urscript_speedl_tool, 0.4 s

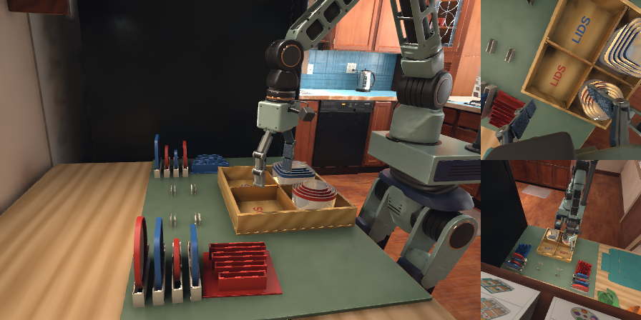R 94 277 716, 0 100 1, 59 0 81, 119. Base. Camera 408, 1 32 95, 100 -4 0

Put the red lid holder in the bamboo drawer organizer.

speedl(in_tool([-0.072, -0.275, 0.007, 0.00, 0.00, 1.09]), a=5)
rq_move(35)
set_base([0.000, 0.000, 0.000])
